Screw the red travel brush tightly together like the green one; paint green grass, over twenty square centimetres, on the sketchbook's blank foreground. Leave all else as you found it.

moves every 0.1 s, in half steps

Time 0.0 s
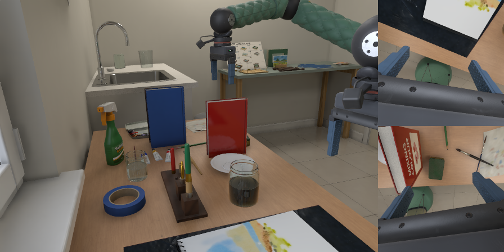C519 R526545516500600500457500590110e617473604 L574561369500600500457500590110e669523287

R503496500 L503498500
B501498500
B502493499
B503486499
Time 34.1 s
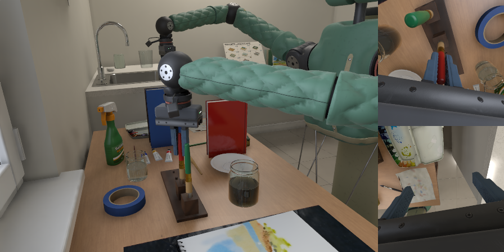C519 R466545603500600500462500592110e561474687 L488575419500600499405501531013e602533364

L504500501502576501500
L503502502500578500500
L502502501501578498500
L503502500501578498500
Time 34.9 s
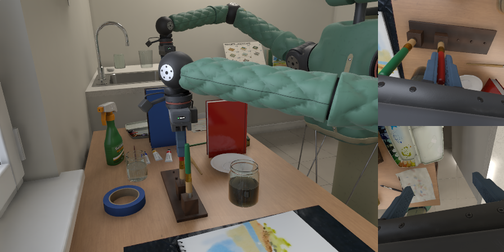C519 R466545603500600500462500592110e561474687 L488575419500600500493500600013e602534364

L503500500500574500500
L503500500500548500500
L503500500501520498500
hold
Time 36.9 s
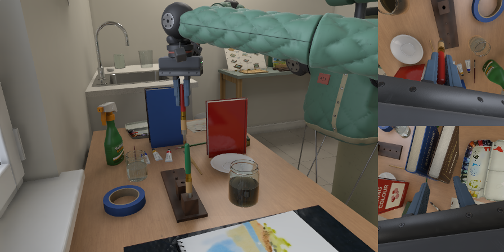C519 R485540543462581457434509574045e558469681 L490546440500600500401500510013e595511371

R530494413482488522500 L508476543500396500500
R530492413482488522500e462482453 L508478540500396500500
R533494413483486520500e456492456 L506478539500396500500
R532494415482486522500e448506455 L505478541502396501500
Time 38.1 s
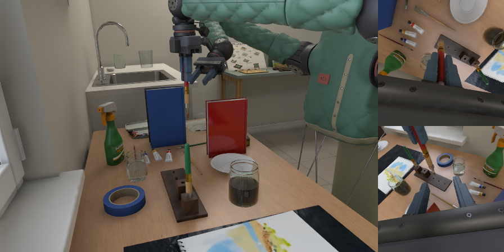C519 R501541492451543424416500554045e527479654 L493534467500600500559500419013e588491384

R493508475 L507476545501390498500e484460535
L507476545500390500500
L508474543499394502500
L508478540500400500500
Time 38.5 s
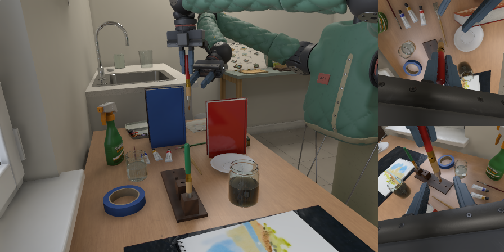C519 R500542489452542423415500553045e525480651 L494530476500600500597500476013e587481391

L506482529502420501500
L504488518502444501500
L504492508500470500500
hold
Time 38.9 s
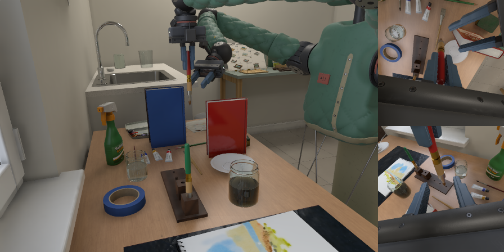C519 R500542489452542423415500553045e525480651 L495527481500600500596500528013e587476394

L503496500
hold
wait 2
R504494498 L504496498
hold
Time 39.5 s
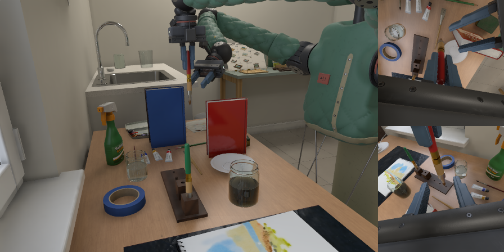C519 R500542489452542423415500553045e525480651 L495527482500600500596500529013e587476394

hold
R502498497502500501485
R493506485
R484514471
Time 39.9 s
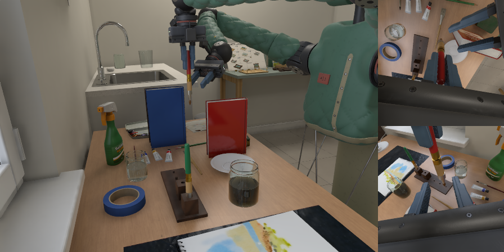C519 R499542488451542424415500553031e524480650 L495527482500600500596500529013e587476394

R478520462
R478520462
R482516467
R489510475
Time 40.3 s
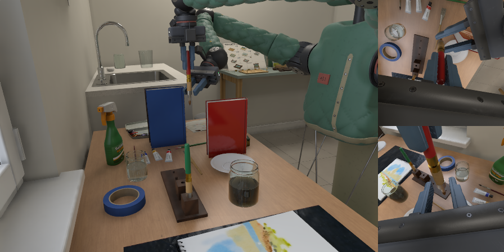C519 R495547481452543424415500553030e519481641 L494527481500600500596500529013e587476394

R495504486
hold
hold
R504496498500500500470
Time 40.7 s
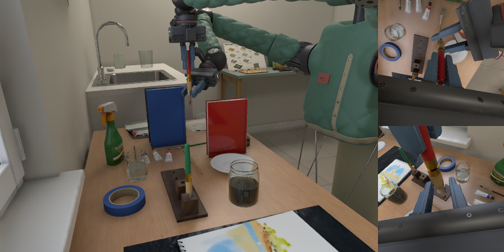C519 R493548479451542424415500553030e518482640 L495527482500600500596500529013e587475394

hold
hold
hold
hold
hold
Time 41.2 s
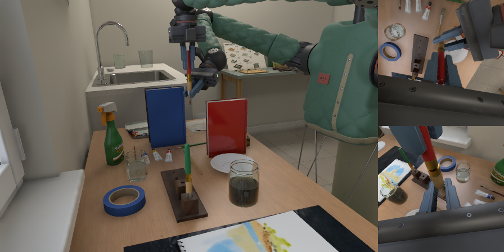C519 R493548479452543424415500553015e518482639 L495527481500600500596500529013e587476394

L503496500500544500500
L503496500500588500500
L504498498502608501500
L502498497502608501500e481542496
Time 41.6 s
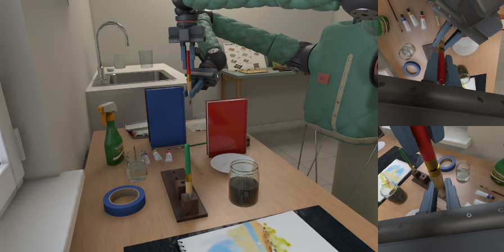C519 R493548479451543424416500553015e518482639 L495527481500600500595500470013e585481393

L503496500500610500500
L503496500500610500500
L502498501500612500500
R503498500 L501498498502610501500
